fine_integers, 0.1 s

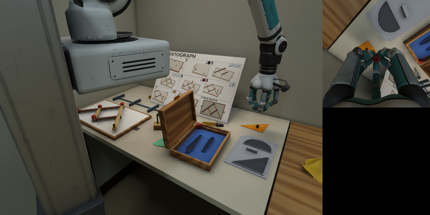R 663 -66 915, 1 0 -100, -29 96 -1, 18, tips 0 -17 146, 17 -5 146, 10 14 146, -10 13 146, -16 -5 146. Base. Camera -77 -447 1266, 48 76 -43, 84 -54 -2
66284,-6566,91505,-4614,31023,-87,1784,0,-1711,14590,1679,-547,14606,1036,1381,14603,-963,1327,14599,-1555,-530,14587,0,0,0

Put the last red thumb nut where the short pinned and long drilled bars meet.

61793,-1965,96510,-7428,30572,36,276,0,-1409,14447,1099,-356,14337,695,900,14340,-581,845,14324,-1027,-339,14332,0,5,-2
